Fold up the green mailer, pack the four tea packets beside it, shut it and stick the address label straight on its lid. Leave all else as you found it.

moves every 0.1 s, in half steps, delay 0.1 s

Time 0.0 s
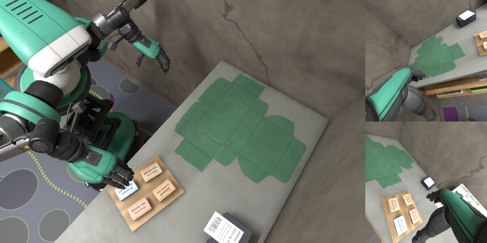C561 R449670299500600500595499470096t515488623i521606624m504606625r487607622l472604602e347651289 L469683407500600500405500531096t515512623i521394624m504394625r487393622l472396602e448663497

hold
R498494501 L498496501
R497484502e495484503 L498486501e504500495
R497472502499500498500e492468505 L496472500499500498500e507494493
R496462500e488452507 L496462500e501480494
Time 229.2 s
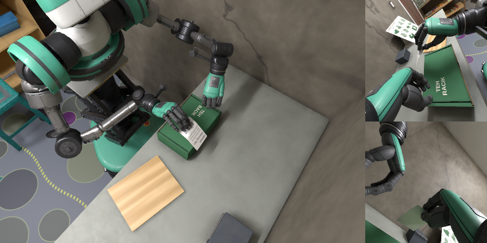C561 R503697352568541439537409480000t515541624i521552626m504553625r488549621l472548609e390715340 L526704382500600503523497597016t515469624i521438625m504438625r488437622l473435609e506693472

R489502566497500500500
R495500536t502509497i499491497r500499500
hold
hold
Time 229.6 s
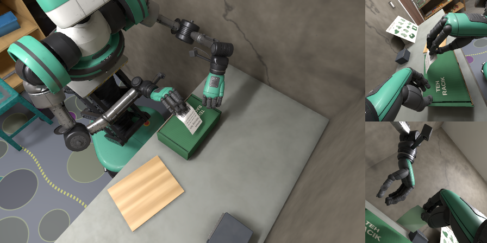C561 R500697367568540438537409483000t515541624i521552626m504553625r488549621l472548609e394718347 L526704382500600503523497597016t515469624i521438625m504438625r488437622l473435609e506693472

R499500498
hold
hold
R498522501506502495500 L499502496t500499500r500501500l500501500
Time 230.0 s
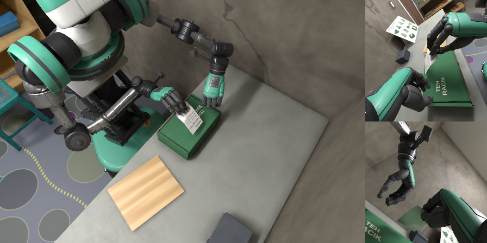C561 R500697367568540438537409483000t515541624i521552626m504552625r488549621l472548609e394718347 L526704382500600503523497597016t515469624i521438625m504438625r488437622l473435609e506693472

R497542502511504492500 L497504490t501494499i500503499m500501500r500502500l500502500
R495548504510504493500 L496506485502500499500t500499500i499500500m500499500
R494544505506502495500 L497506482t501492498i500504499m500502500r500502500l500502500
R490540507e492504503 L497506482500498500500t500501501i500500501
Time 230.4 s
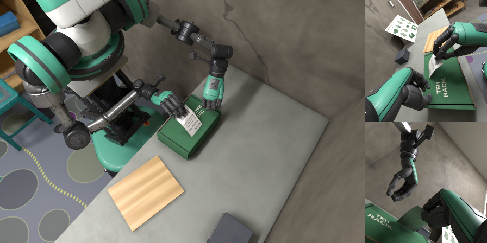C561 R500705368568540439533409476000t515541624i521552626m504552625r488548621l472548609e392719350 L525705379501600504523496597012t515466624i521439625m504438625r488439622l473437609e506693470

R489538508e493502500 L497506482t500498500i500501500m500501500r500502500l500502500
R489534508 L498506484t501489496i500506498m500503499
R489530508 L498504487t500501500i500501500m500500501
R492518506 Lt501492497i500505498m500502499
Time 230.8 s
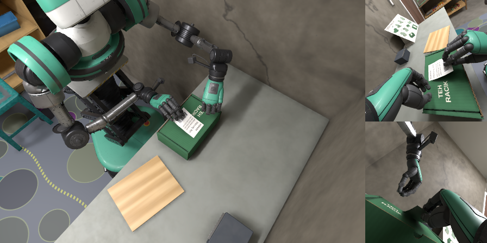C561 R497713369568540439532408476000t515541624i521552626m504552625r488548621l472548609e390720350 L525707376500600504522496597002t516459622i521443624m504440624r488441622l473439609e506694467

L499500498t499507503i500497502m500500501
Lt500499500i500501500m500501499
R500500500 Lt501492497i500504499m500503499
Lt500504501i500499500m500501500
